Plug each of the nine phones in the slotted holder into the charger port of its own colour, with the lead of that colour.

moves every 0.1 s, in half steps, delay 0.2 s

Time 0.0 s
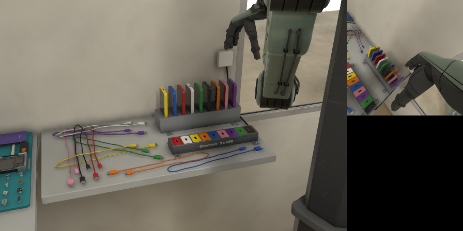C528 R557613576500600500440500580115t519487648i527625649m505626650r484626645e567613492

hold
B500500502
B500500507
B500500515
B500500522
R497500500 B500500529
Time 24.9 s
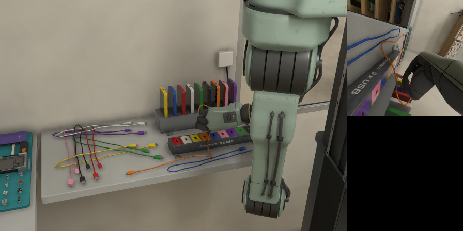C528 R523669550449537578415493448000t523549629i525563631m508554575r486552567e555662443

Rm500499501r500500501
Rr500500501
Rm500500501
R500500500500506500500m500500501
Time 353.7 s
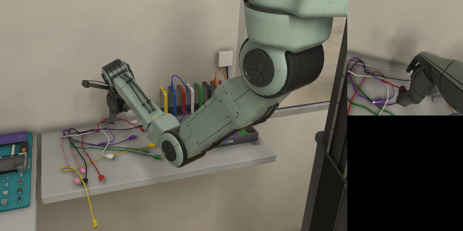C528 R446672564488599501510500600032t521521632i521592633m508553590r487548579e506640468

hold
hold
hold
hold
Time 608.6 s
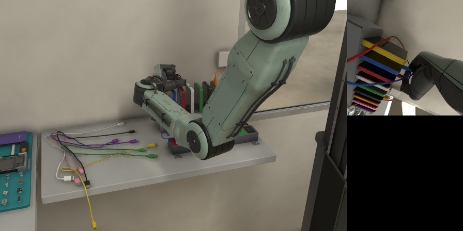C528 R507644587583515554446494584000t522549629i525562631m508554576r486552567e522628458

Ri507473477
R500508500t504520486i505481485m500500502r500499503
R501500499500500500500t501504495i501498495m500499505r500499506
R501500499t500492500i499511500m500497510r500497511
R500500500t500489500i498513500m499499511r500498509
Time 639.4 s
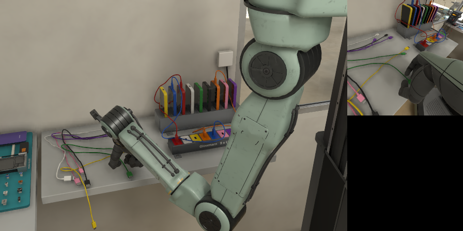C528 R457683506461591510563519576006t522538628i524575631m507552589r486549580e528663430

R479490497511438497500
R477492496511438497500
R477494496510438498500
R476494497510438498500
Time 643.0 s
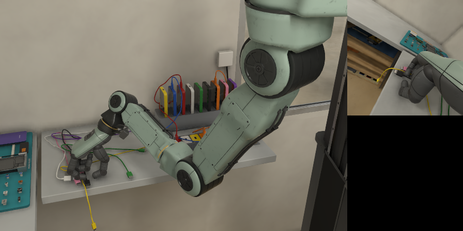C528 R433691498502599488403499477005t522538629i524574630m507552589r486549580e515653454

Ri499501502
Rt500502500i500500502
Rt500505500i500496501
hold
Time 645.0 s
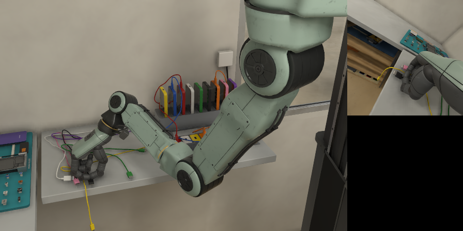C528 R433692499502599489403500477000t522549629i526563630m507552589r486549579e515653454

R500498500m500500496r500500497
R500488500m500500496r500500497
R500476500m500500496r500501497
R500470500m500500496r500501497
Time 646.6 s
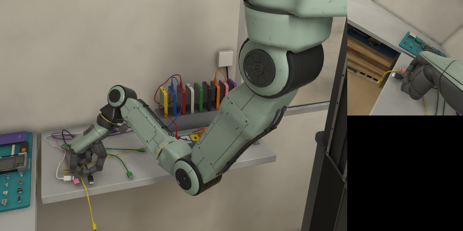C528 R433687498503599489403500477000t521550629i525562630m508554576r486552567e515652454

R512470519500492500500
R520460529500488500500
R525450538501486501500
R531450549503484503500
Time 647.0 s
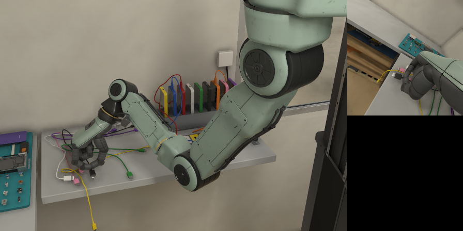C528 R435682501503599489404500473000t521550629i525562630m508554576r486552567e514650457

R537454557503484503500
R542466564503486503500
R542480567503486503500
R541498566501486501500
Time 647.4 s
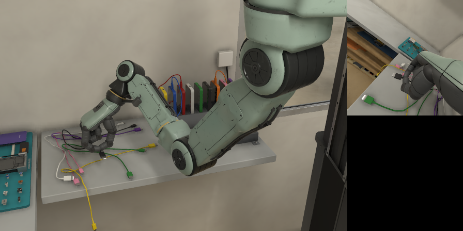C528 R442671512502600491407499462000t521550629i525562630m508554576r486552567e513645467

R536512562500486500500
R531522552500486497500
R527526545498488496500
R520528534498490496500
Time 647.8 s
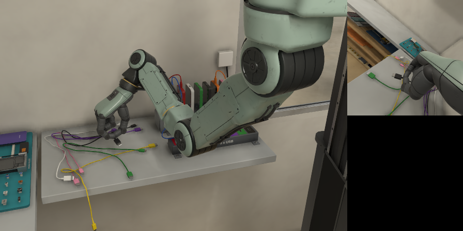C528 R451670526501600492412498452000t521550629i525562630m508554576r486552567e514638477

R514526523498492496500
R509518514498494496500
R506510508500496497500
R503506505
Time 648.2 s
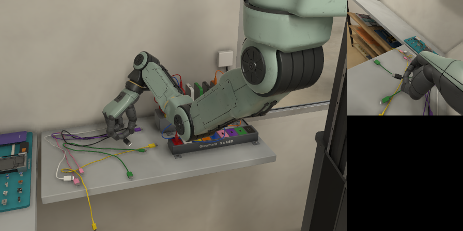C528 R456676534505599490417499445000t521550629i525562630m508554576r486552567e514631485

hold
hold
hold
R501504496
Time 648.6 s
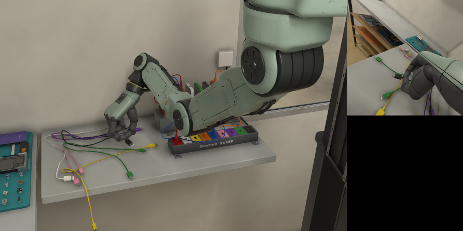C528 R457678535506599490418500443000t521550629i525562630m508554576r486552567e513629486

R502508494500498500500
R504516490
R506522487500498500500
R506528484500496500500
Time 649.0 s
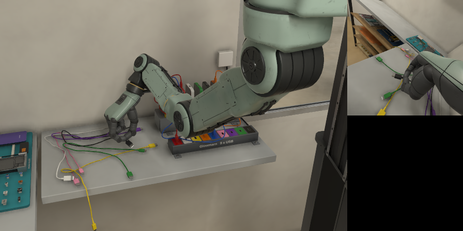C528 R457679535507599490418500443000t521550629i525562630m508554576r486552567e514630485

R507532483500496500500
R507532483
R506530487500498500500
R505524491
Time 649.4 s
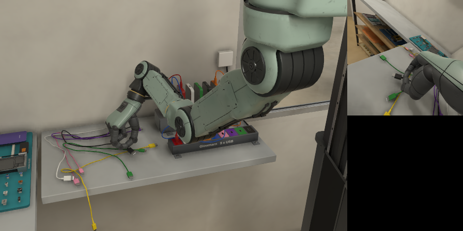C528 R459685531507599490419500441000t521550629i525562630m508554576r486552567e515633483

R502516494
R501510496
R501506499
hold
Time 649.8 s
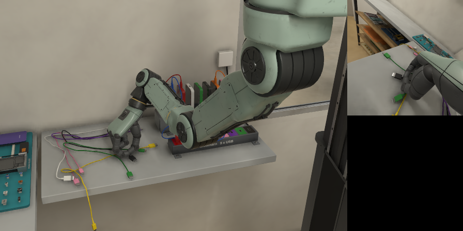C528 R460690529507599490420500440000t521550629i525562630m508554576r486552567e516636481

R500500500
hold
hold
R501500499500508500500
R500500497500514500500
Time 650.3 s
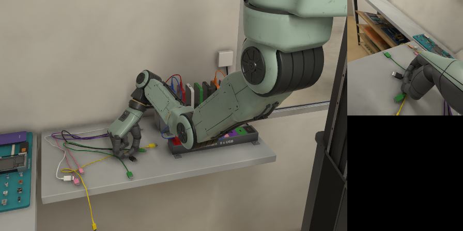C528 R460691529507599490420500440000t521550629i525562630m508554576r486552567e516636480

R500500497500520500500
R499500499500524500500
R500500497500522500500
R500498497500516500500
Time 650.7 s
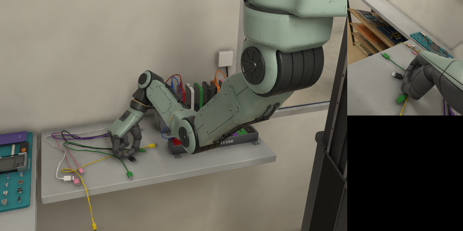C528 R460691529506599490414500449000t521550629i525562630m508554576r486552567e517639478

R499500499500510500500
hold
hold
hold
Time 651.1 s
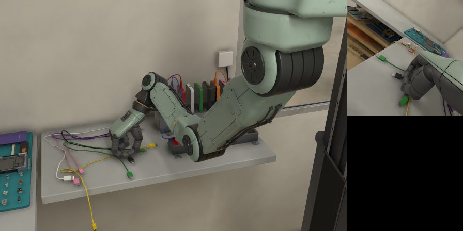C528 R459691528505599489408500460000t521550629i525562630m508554576r486552567e520642475

Rt506526480i506477482m500499501r500500501
Rt503513490i502490491m500499505r500498505
R500498500t501495498i499506499m500499510r500497508
Rt501489501i498512501m500500509r500499507
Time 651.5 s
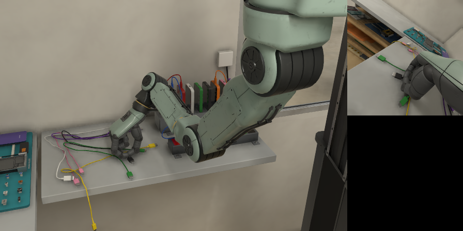C528 R459691528505599489408500460000t521550629i525562630m508554576r486552567e520642475

R500496500t500488501i497512502m500500507r500499507
R501494499m500500505r500499506
R501486493t500497500r500499504
R502476483
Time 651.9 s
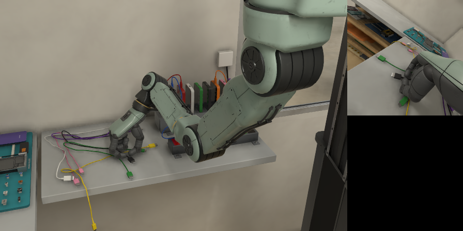C528 R459691528505599489408500460002t522541629i524572630m508553586r486549576e520642475

R504466466500502500500i500499500
R505462449500504500500
R506468439500504500500
R506476436
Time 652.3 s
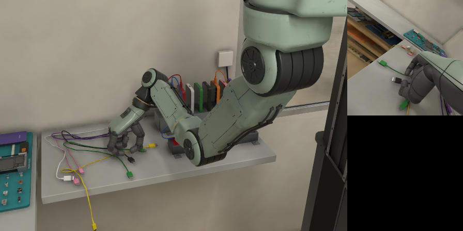C528 R460686524505599489408500461006t522538629i524575630m508553589r486548580e520645472

R504490447
R503502463
R502510480
R501512493
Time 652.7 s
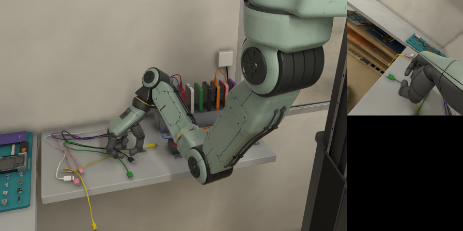C528 R461680512504599490407500463006t522538629i524574630m508553589r486548580e523651462

hold
R500502500499502499500
hold
hold
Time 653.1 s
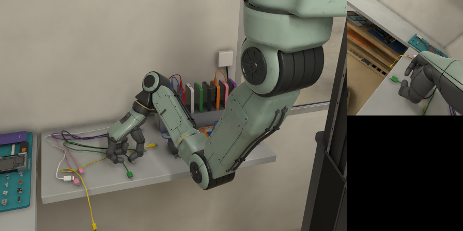C528 R461682509504599489407500462006t522538629i524574630m508553589r486548580e524653460

R501514499
R500528497
R501538496
R500540494501498501500
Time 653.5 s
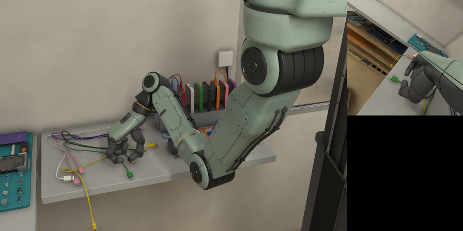C528 R461683509505599489407500463006t522538629i524574630m508553589r486548580e524653459

R501532496
R500518497
hold
hold
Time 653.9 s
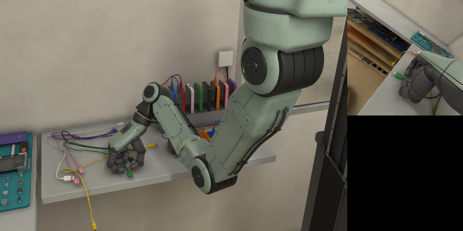C528 R461691508505599489407500462006t522538629i524574630m508553589r486548580e525654457

Rt500501500i500499500
Rt500504500i500496500
hold
Ri500496501
Rt500503501i501496501
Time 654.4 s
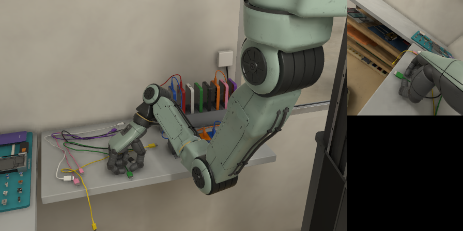C528 R461692508504599489407500462002t522541628i524572630m508553589r486548580e525654457

Ri501496501
Rt500503500i501495500
Rt500504500i500495500
Rt500504500
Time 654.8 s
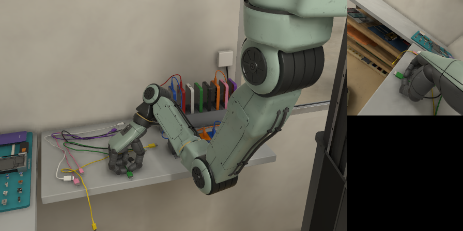C528 R461692508504599489407500462000t522544629i525567631m508553589r486548580e525654457

Ri500497500
Rt500504500i501495499
R500504500t500501500i500499500
Rt501511494i502489493m500500498r500500498
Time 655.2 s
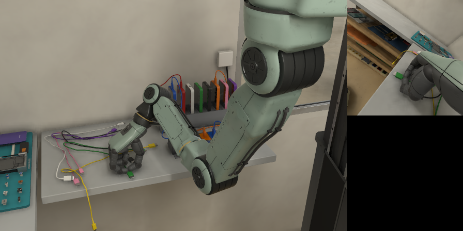C528 R461692508504599489407500462000t522546629i525564631m508553589r486548580e525654457

Rt503522486i504479485m500499496r500500496
Rt505530478i506472477
Rm500500496r500500496
Rm500500496r500500497
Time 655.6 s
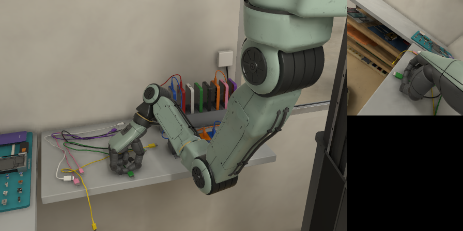C528 R461692508504599489407500462000t523547629i526562631m508552587r486548577e525654457

Rm500500496r500500497
Rm500500496r500501497
Rm500500496r500501497
Rm500500496r500501497
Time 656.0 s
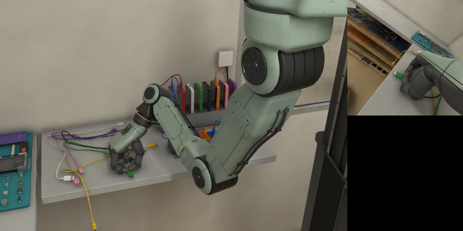C528 R462692508504599489407500462000t523548628i525562630m508552582r486548573e525654457

Rm500500497r500501497
Rm500501497r500501497
R500496500r500501498
R500486500m500501499r500502499
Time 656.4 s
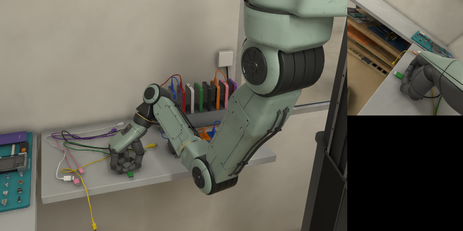C528 R462692508504599489407500462000t523548628i525562630m508553577r486550569e525654457

R500474500t505529479
R501468499t504528480i506474479m500501499r500501499
R500478500t503525483i505477482m500501498r500501498
Rt503521487i505480486m500501497r500501497
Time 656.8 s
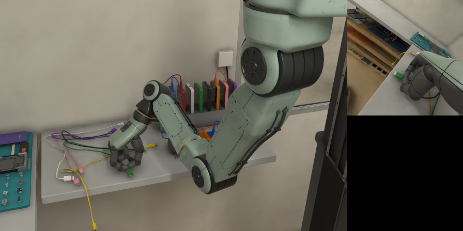C528 R462688508504599489407500462000t523548629i525562631m508554576r486552568e525654457

Rt502517490i503483489
Rt502515491i503486490m500500499
Ri503486490m500500501r500500501
Rm500500502
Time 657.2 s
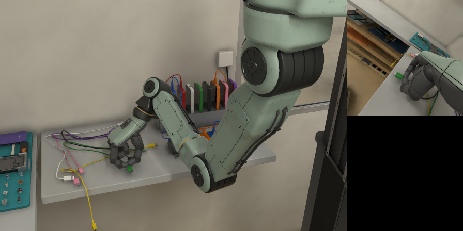C528 R462686508504599489407500462000t523547629i525562631m508555573r486552565e525654458

hold
R500498500
R500488500503504500500r500499501
R500474503506506500500m500499501
R499456504511512499500
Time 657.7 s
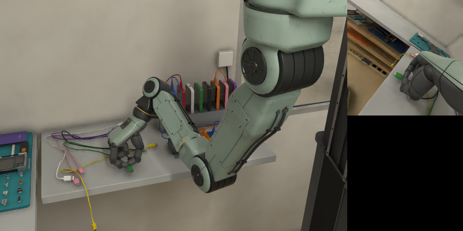C528 R462686508505599489407500462000t523547629i525562631m508555575r486553566e525654458

R496438510518518500500
R495418517524524500500t502517490i503484489
R496404523528528501500t503520488i504482487
R502400531531528501500t503523485i504479484
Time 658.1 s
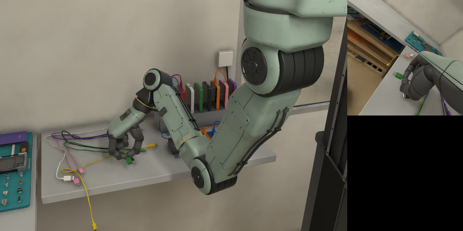C528 R461677510504600498404503472000t523547629i525562631m508554576r486552567e525654457

R508402539533528500500t504525483i506477482
R517410550533530500500t504528480i506475479
R527420556531528498500t505530477i507473476
R539428564529526494500t505530478
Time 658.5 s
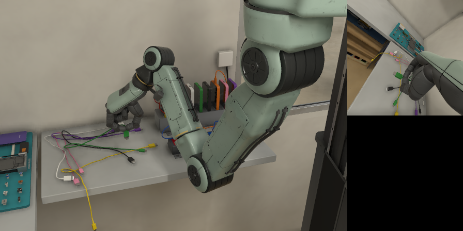C528 R462655518505598521400507494000t523548629i525562631m508554576r486552567e522653458

R548438569526526491500
R559450569522526487500
R568464565520526483500
R576478565517528483500
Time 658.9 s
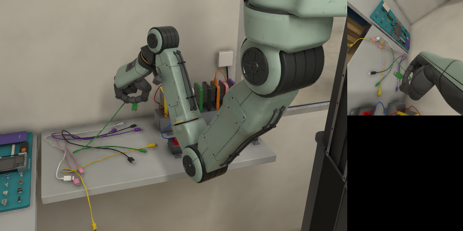C528 R470638532515591539402508517000t523548629i525562631m508554576r486552567e519649464

R586488563513528482500
R593498558513526482500
R598510552517526483500
R600520544520526486500
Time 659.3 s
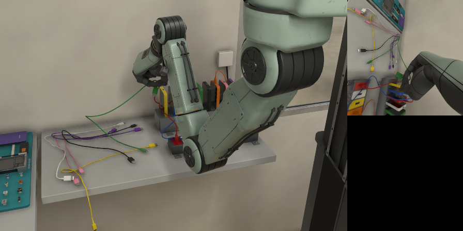C528 R488632547534583545409516539000t523548629i525562631m508554576r486552567e520646469

R601524537523528489500
R604532531526528489500
R605540526528526487500
R603544519526526489500
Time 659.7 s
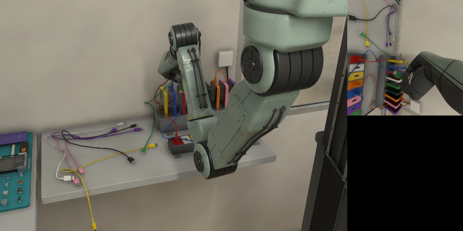C528 R511634557551572547421517559000t523548629i525562631m508554576r486552567e528651465

R603548514528526490500
R601556507528526490500
R595562499526526489500
R586568491526526489500
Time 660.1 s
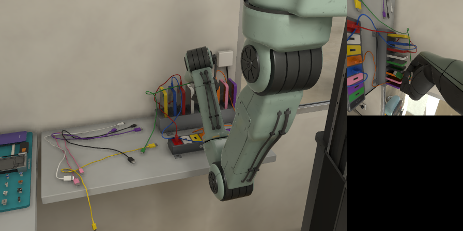C528 R535642562566558548436508577000t523548629i525562631m508554576r486552567e537659452

R576572487525524490500
R559574485521518492500
R543570488515514492500
R526558491510508495500
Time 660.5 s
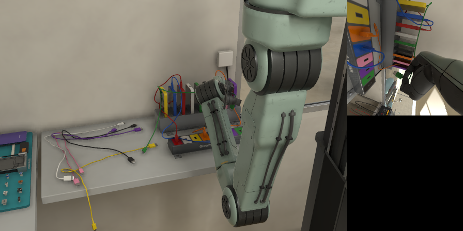C528 R555655561578544544453496588000t523548629i525562631m508554576r486552567e543664435

R514542496504504498500
R507528498501502499500t505528479i507474478
R501516499t504525483i506476482m500501498r500501499
Rt503521486i505480485m500501497r500501498
